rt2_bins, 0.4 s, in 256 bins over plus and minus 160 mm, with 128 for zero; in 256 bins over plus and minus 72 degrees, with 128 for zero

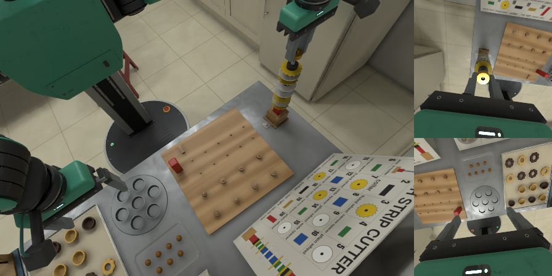R 603 -92 1047, 0 0 -100, 0 -100 0, 110. L 582 455 1068, 0 1 -100, -2 -100 -1, 27. Camera 816 95 1457, -42 15 -90, 57 81 -13

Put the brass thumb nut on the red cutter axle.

0 128 128 128 128 128 128 0 128 128 125 127 128 197 255
